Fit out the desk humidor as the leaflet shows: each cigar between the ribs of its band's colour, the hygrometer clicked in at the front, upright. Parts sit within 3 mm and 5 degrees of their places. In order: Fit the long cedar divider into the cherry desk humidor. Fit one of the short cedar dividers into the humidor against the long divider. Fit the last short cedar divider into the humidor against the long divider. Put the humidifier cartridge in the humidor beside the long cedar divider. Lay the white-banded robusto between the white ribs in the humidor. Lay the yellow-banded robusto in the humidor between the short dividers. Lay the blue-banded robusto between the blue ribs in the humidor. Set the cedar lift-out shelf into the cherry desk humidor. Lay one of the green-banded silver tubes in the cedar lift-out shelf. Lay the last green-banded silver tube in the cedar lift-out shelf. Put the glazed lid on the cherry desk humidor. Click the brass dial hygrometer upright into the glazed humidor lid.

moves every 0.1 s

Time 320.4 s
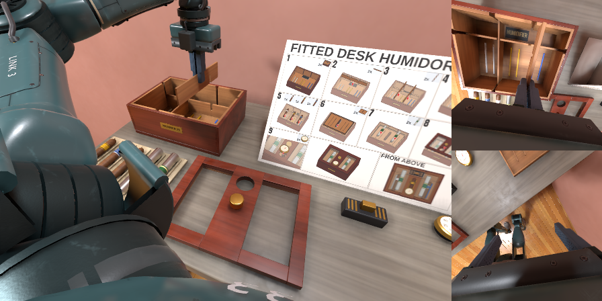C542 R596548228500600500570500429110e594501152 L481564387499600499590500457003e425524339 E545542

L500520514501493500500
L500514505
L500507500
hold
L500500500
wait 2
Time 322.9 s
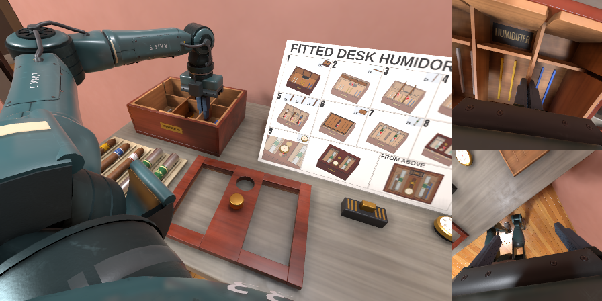C542 R596548228500600500570500429110e594501152 L483593389500600500592500461003e425534341 E545542

L500505500
hold
L500501500
hold
L500501500500500500539
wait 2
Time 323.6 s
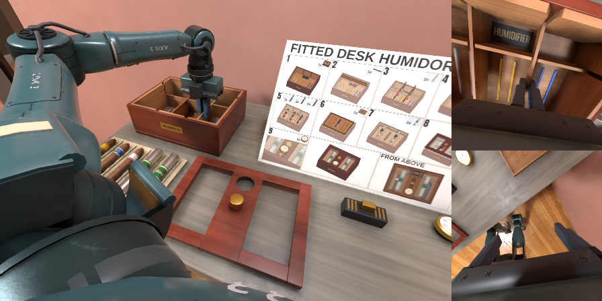C542 R596548228500600500570500429110e595501152 L483594389500600500592500461012e425534341 E545542

hold
hold
hold
hold
hold
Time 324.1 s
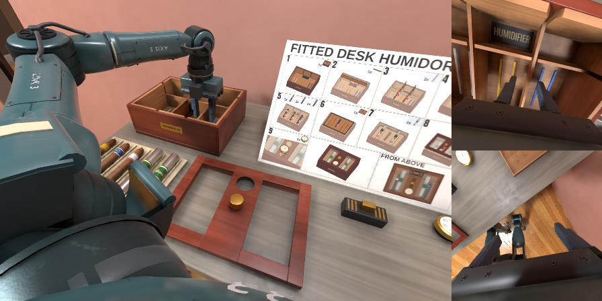C542 R596548228500600500570500429110e595501152 L483594389500600500592500461042e425534341 E545542

L500498500
L500490500
L500479500
L500465500
L501453499
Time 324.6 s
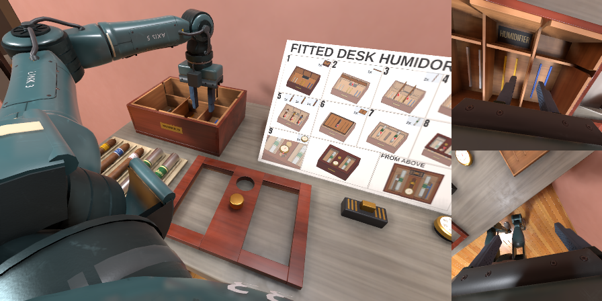C542 R596548228500600500570500429110e595501152 L482586389500600500592500461042e425533341 E545542

L507449494
L515453487
L527468476e511484502
L537483467e514484503
L542492463499499500500e517485504
